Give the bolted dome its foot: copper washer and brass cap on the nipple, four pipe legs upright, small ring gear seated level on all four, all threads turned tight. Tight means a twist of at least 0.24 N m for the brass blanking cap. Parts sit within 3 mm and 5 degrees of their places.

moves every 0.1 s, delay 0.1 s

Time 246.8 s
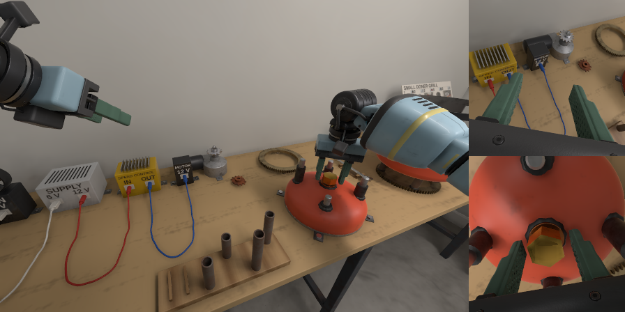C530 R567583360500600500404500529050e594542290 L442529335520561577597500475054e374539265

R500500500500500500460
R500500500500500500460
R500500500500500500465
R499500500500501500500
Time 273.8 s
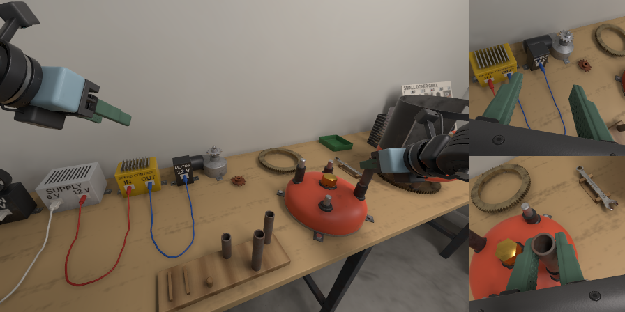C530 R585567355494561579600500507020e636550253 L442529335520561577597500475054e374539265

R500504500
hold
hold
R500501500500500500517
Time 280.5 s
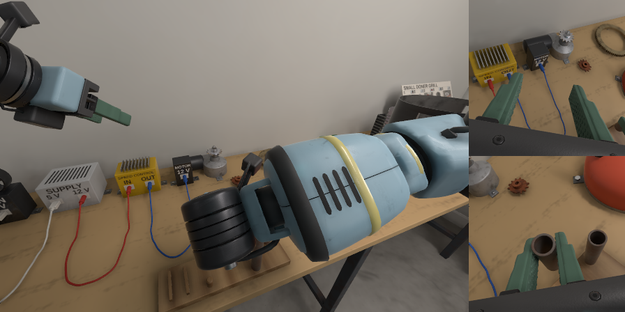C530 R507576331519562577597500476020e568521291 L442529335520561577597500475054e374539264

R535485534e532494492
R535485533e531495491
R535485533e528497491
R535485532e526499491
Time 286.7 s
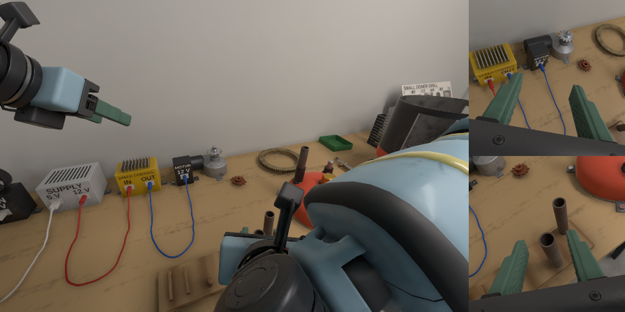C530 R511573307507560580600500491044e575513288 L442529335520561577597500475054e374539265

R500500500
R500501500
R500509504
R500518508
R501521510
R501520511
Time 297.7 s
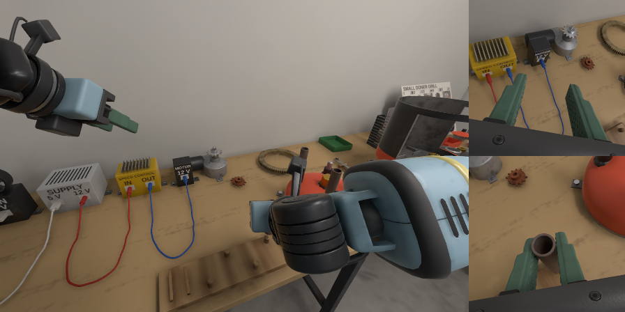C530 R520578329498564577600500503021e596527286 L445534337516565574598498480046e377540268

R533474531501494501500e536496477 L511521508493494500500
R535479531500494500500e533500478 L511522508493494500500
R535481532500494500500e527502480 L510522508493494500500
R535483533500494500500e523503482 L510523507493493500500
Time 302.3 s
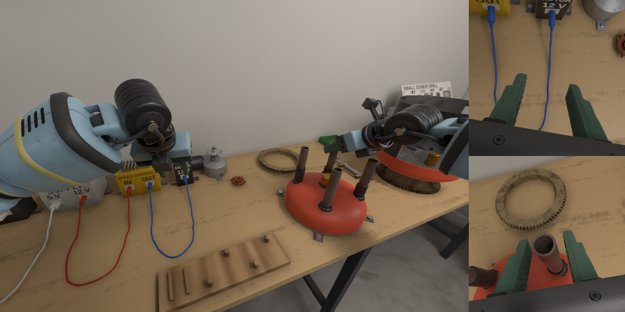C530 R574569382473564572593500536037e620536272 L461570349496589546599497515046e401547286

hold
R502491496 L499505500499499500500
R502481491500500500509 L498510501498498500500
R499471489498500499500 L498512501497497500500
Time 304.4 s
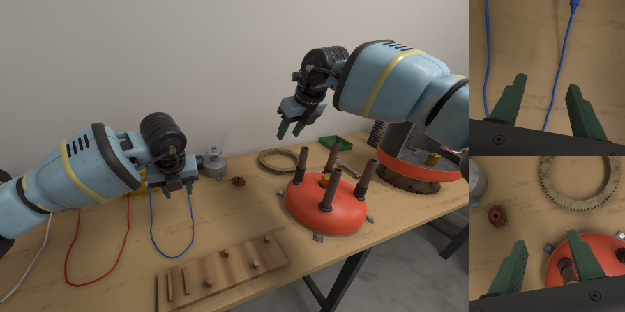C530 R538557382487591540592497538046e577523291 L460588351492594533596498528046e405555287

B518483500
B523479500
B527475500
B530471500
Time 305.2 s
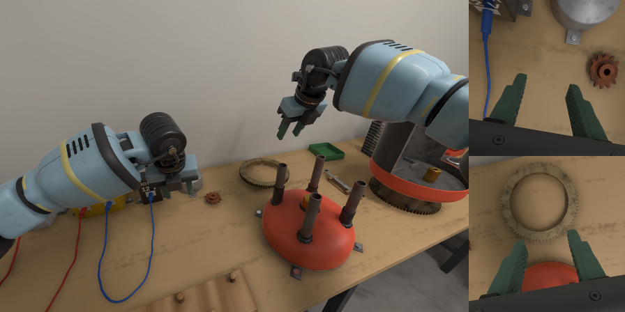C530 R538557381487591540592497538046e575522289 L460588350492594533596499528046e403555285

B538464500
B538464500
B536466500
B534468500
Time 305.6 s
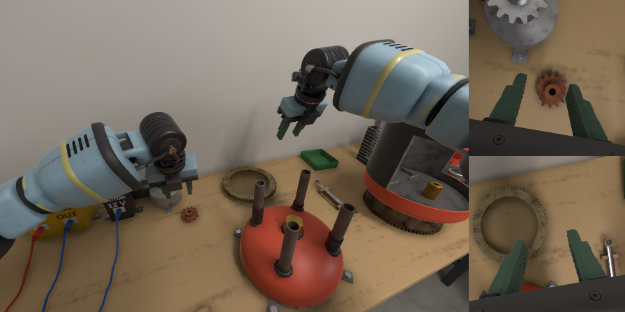C530 R538557381487591540592497538046e575522289 L460588350492594532596499528046e403555285

B531471500
B528474500
B524478500
B519482500
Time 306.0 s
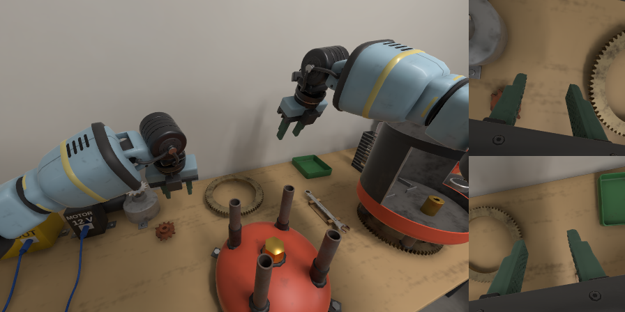C530 R538557381487591540592497538046e575522289 L460588350492594532596499528046e404555285

B514486500
B510491500
hold
hold
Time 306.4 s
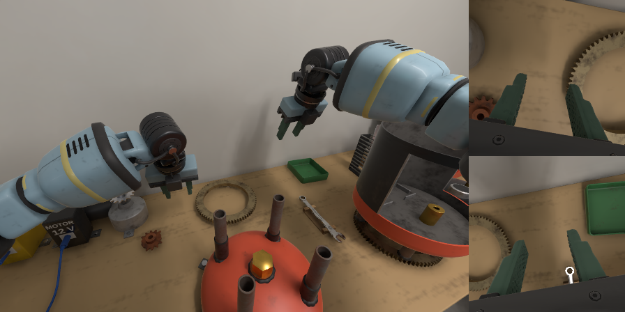C530 R538558381486591540592497538046e576522290 L460588350492594532596499528046e405555286

hold
hold
hold
hold
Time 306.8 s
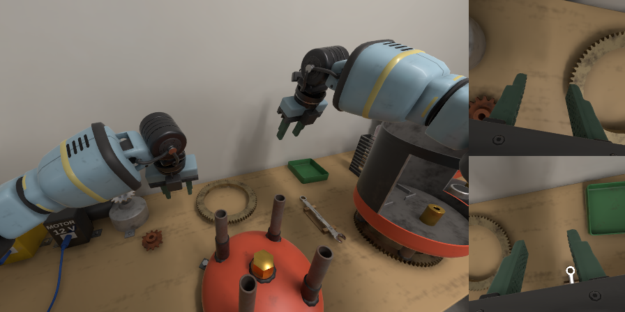C530 R538557381487591540592497538046e577522291 L460588350492594532596499528046e405555287

hold
R491506497498501499500 L504501502
R481514493496502498500 L508503504499500500500
R472526491494503498500 L510504505
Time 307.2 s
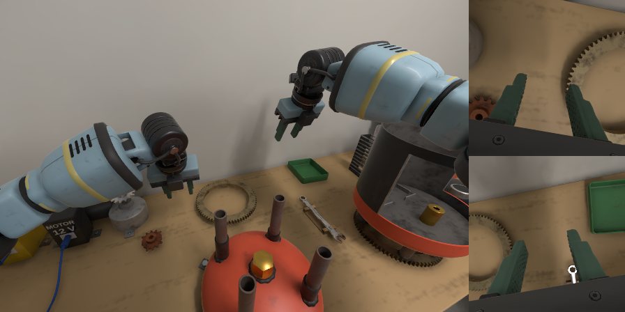C530 R535559381488592538593497537046e576523291 L461588351492594532596499528046e406555287

R467534489493503498500 L511504506499501500500
R467541487493503499500 L512505507
R470544487494503499500 L514506508499501501500
R474544486495503500500 L513506508
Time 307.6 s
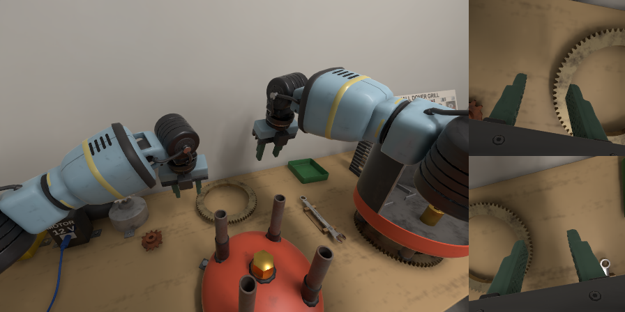C530 R522575375492595529594498533046e567528293 L466590354492595531596499527046e411555289

R475541484496503500500 L510504506
R481532486497502500500 L508503505
R487522491498501500500 L507503504
R495511496
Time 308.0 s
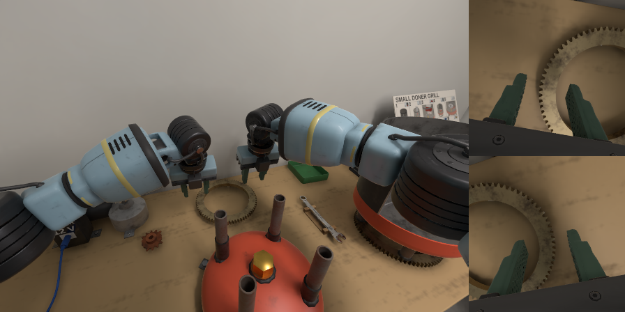C530 R513590370493597524595499530046e563535295 L470592356491595530596500527046e417555291

L501501501499500500500
hold
hold
R501510500499500501500 L501509500
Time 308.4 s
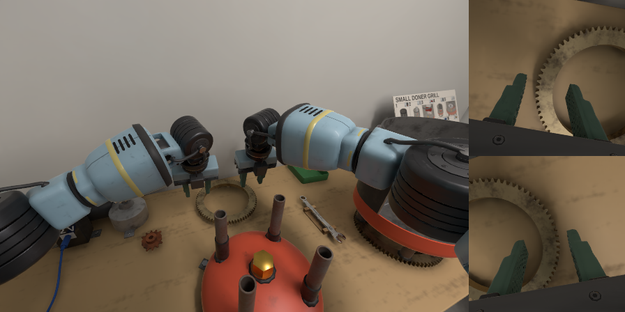C530 R511593369493597524596499530046e563536295 L471593357491595529596500527046e419555291

R502520500 L501519500501501499500
R502525500 L502525500
R501524500 L501523501
R500520500 L501519500
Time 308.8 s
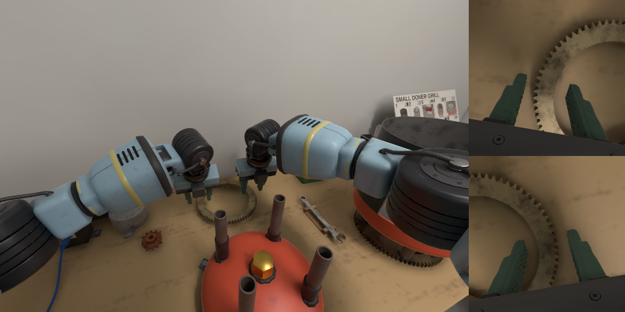C530 R512601368493597523596500530046e563540295 L472601357493595530597499526046e418559291

R500514500 L501513500
R500508500 L500507500
hold
L500500500
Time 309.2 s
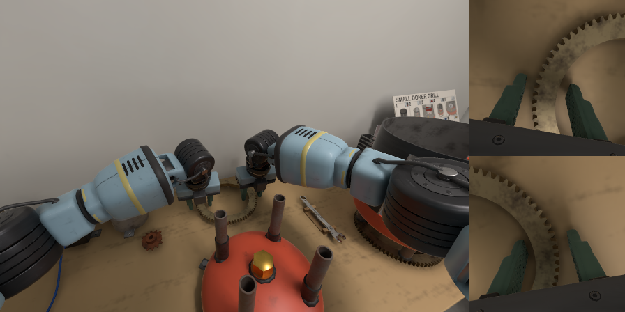C530 R512607369493597523596500529046e563544296 L472606357493595530597499526046e418562290

R500499500500500500460 L500500500500500500460
R500500500500500500460 L500500500500500500460
R500500500500500500460 L500500500500500500460
L500500500500500500468
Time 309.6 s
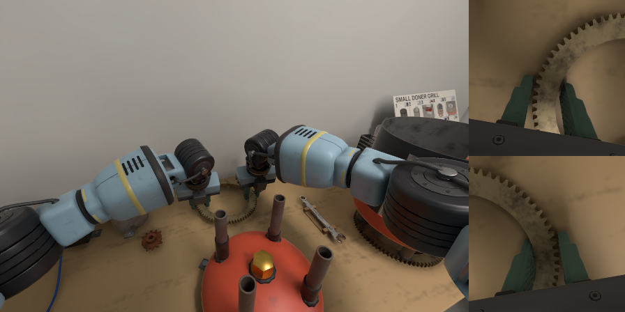C530 R512607369492597523596501529023e563544296 L472606357493595530597499526025e418562290

R501500500500500500500
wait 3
R501493499 L500493500
R501486499 L500486500
R501475499500500500500 L500475500
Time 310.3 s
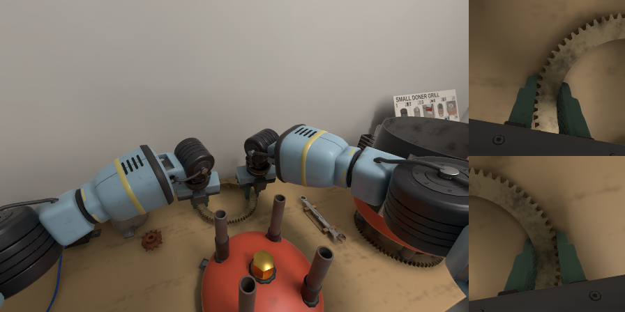C530 R512605368493597523596500529023e563543295 L472605357493595530597499525023e418562290

R501467496500501500500 L500469498500501500500
R501460495 L501460498501502500500
R502456493500502501500 L501456497500503500500
R503455491500503501500e508473495 L501455496500504500500e501487500
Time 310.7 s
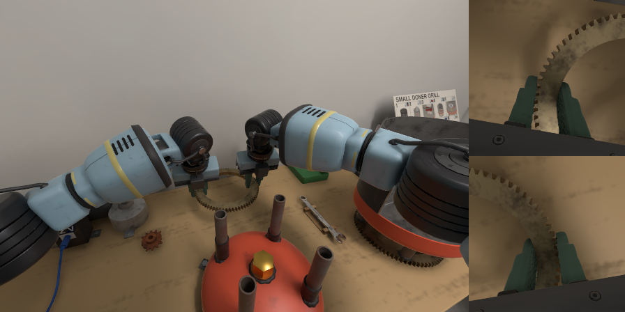C530 R513591367494597523596500527023e565536295 L473590356493595530597499524023e418556291

R503456489500503500500e507473494 L502456495500504500500e500478500
R503456488500504500500e507474493 L502456495500504500500
R504456486500505501500 L502456493501505500500
R505458480500505500500 L504459488501506500500e497472498
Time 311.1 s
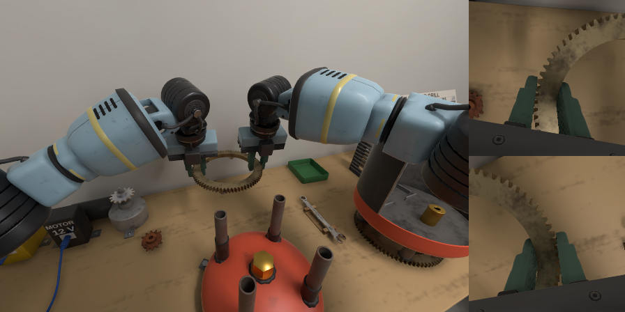C530 R514575363495597523598500521023e568525292 L473574355495595530598500518023e419546291

R507461475500506500500 L506461484501506500500e495467496
R509466468500506501500 L508466478500507500500e494470495
R510471463499506501500 L509471473500507500500e492473493
R511478459499506501500 L511479468500507500500e488475491
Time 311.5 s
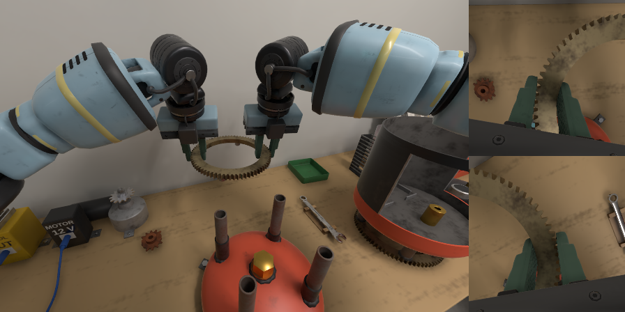C530 R518557350497597524599500510023e576514288 L476556346498595531600500508023e418533290

R511484456500506500500 L511484466501507500500e489475491
R512489454499506500500e530496488 L512490464501507500500e490485493
R512491454499505501500e529502490 L512491463500506500500e494492496
R512495454499505501500e527507492 L513495463500506500500e496492496
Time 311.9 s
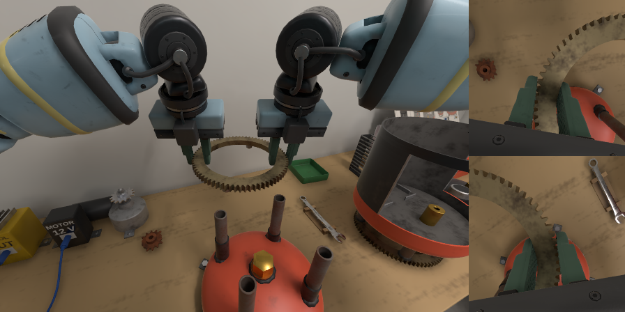C530 R523551331500597525600500501023e588508282 L481551331501595531600500498023e413524287

R512495455499504501500 L513495463500506500500e494485493
R511497455499504501500 L513497462500505500500e497486494
R511500455499503501500 L512500461500505500500e500492497
R511505459499502500500e519508493 L512505463500504500500e502497499
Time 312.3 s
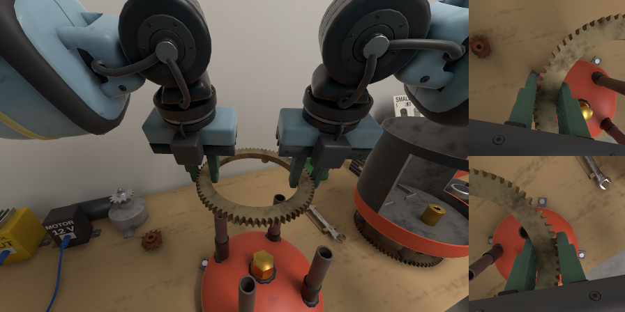C530 R528550314501597525600500494023e600509277 L486550317503595531600500492023e412519284

R510507464499501500500e516513497 L511507468500503500500e503499501
R506510476499501501500e511509498 L508510478e503502502
R502510486e506505498 L504510488e501503502
R500506494e503503500 L501506495e500503500
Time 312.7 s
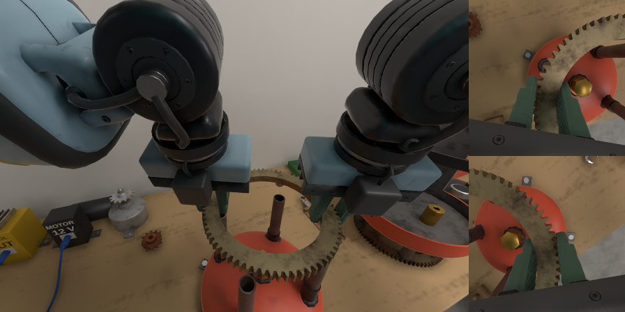C530 R532554299502597524600500490023e606512274 L491553303504595530599499488023e413518285

Re501501500 L500501499501501500500e500501500
Le500500500
hold
hold
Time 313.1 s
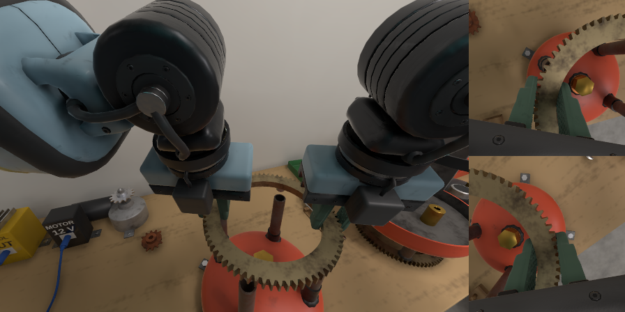C530 R533556297502597524600500490023e607513274 L491555302504595530599499488023e413519285

hold
R499498499
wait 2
R499499498 L501500499
R499501498 L501502499
R498503498 L501503499
R498504498 L500504499
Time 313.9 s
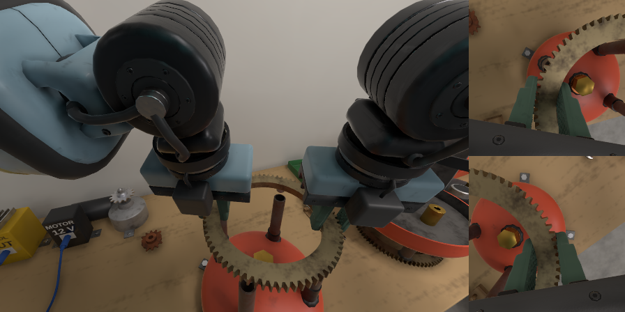C530 R533556297502597524599500490023e607513274 L491556302504595530599499488023e413519285

R499504498 L501504499
R499503498 L501504499
R499503499 L501503500
R498503499 L500503500
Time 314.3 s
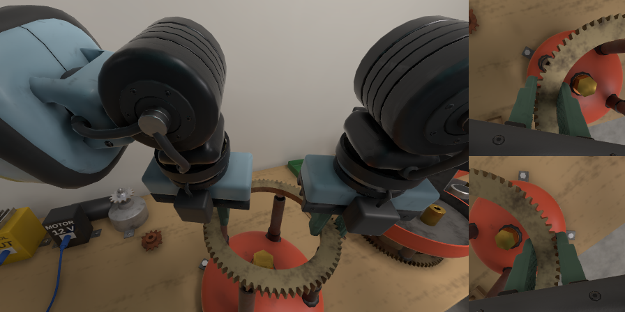C530 R533559297502597524599500490023e607514275 L491558302504595530599499487023e413521285

R498503499 L501503500
R499502499 L501503500
R499502499 L501503500
R498503499 L501503500
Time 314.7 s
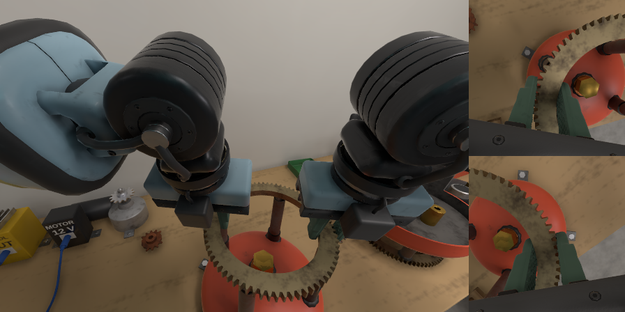C530 R533561297502597524599500490023e608515275 L491560302504595530599499487023e413522286

R498503499 L501503500
hold
R499499499 L501500500
hold
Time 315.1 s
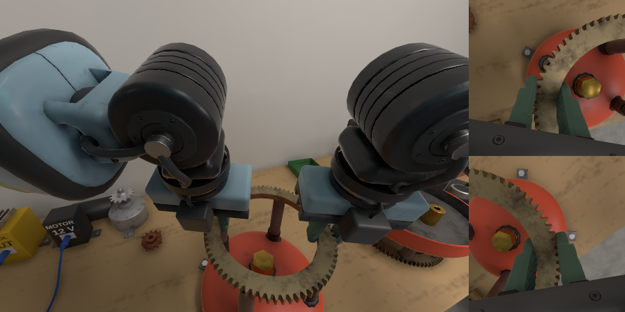C530 R533563297502597523599500489023e608516275 L491562302504595530599500487023e412523286

hold
R499501499501499500519 L501501500501500500519
hold
L501501500500500500500
hold
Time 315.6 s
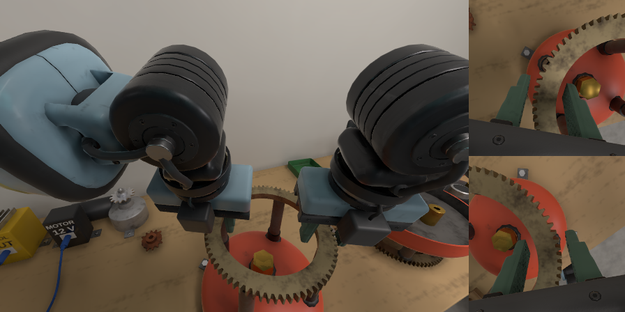C530 R532563297502597524599501490042e608516276 L491562302504595531599500487042e413523286

hold
R500500500
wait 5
R501500501
hold
hold
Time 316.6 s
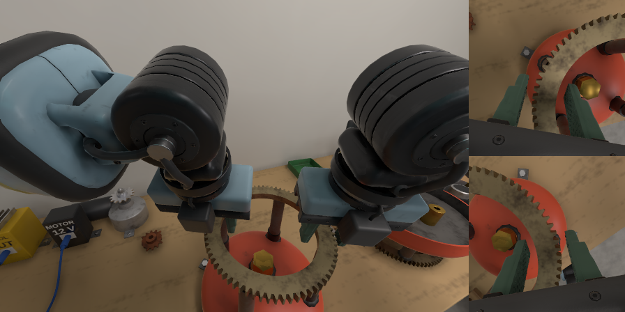C530 R532563297502597524600501490042e608516276 L491562302504595530599500487042e413523286

hold
R500491499 L500490499
R500481499 L499480498
R499470497 L499471496
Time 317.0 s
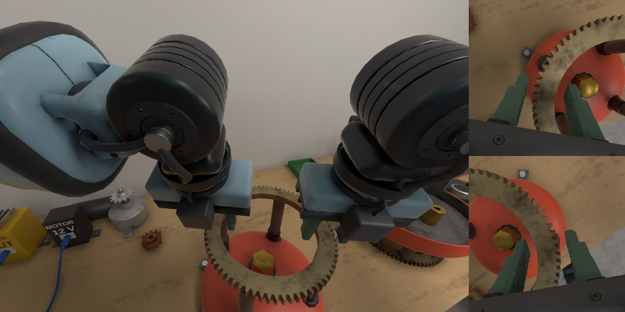C530 R533560297502597524600501490042e608515275 L491559302504595531599500487042e413522286

R499464496e496481492 L499465495e502479493
R499460494e495479491 L499460492e502476491
R499459492e494481492 L499459490
R500468494e495485493 L499469492
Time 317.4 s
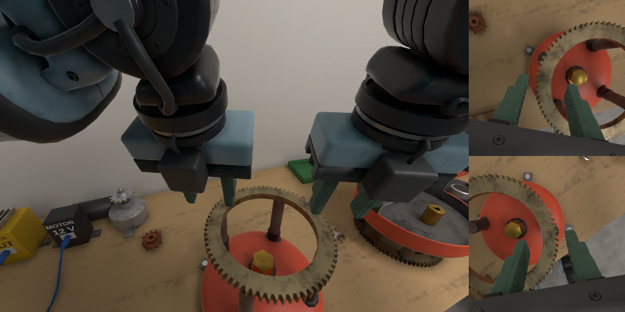C530 R532544295502597524600501490042e606508272 L491543299504595531599500487042e414514283

R500479496 L499480495
R500490498 L500490498
L500497499
hold
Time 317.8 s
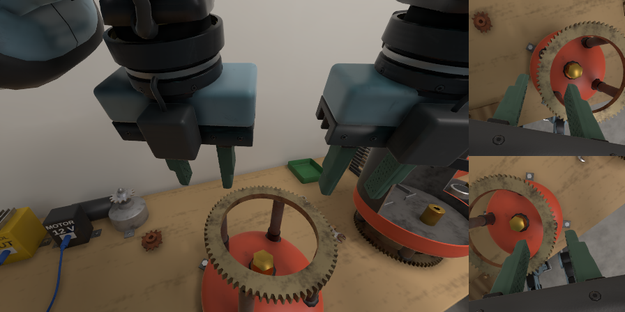C530 R532536293502597524600501490042e605503270 L491535297504595531599500487042e415508281

R500500501
hold
R500500500
hold
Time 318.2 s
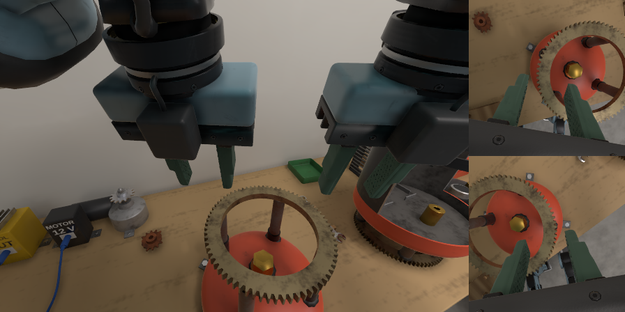C530 R532536293502597524600501490042e605503270 L490535297504595531599500487042e415508281

hold
hold
hold
hold
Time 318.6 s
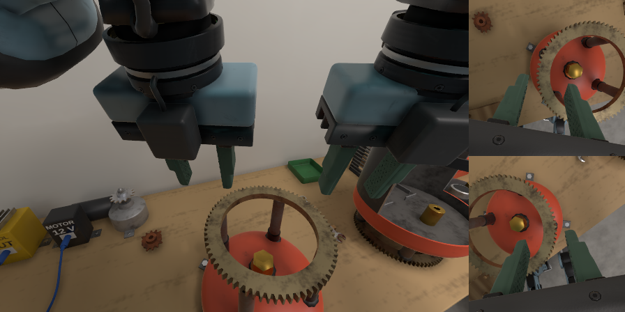C530 R532536293502597524600501490042e605503270 L490535297504595531599500487042e415508281

done
